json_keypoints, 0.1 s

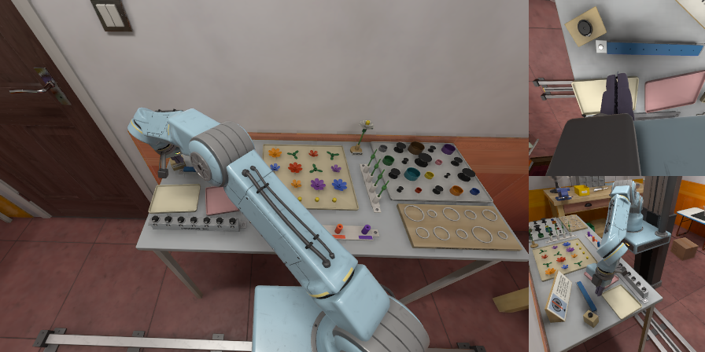R 569 494 102, 26 -8 -96, 24 -96 15, 2. Base. Camera 16 186 698, 63 1 -77, 2 -100 0
{"arm": {"points": [537.3, 504.3, 217.1, 566.0, 504.8, 100.0, 571.3, 484.0, 103.3]}, "base": [0.0, 0.0, 0.000]}

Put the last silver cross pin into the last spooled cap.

{"arm": {"points": [489.1, 521.2, 217.0, 529.9, 508.5, 104.4, 540.2, 492.9, 111.6]}}
